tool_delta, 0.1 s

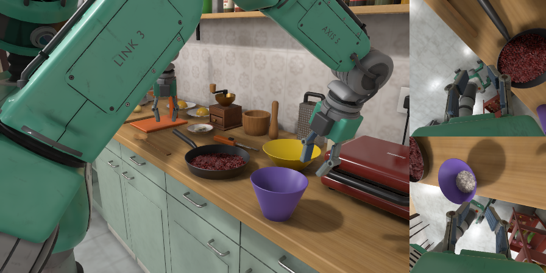R 223 283 602, -18 95 27, 50 32 -80, 34. L -135 300 1017, -5 99 11, 99 4 10, 40. Base. Camera 469, -1 34 94, 100 2 0

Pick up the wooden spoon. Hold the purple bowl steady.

R510491522502500500500 L545486517501502484500 B500500500
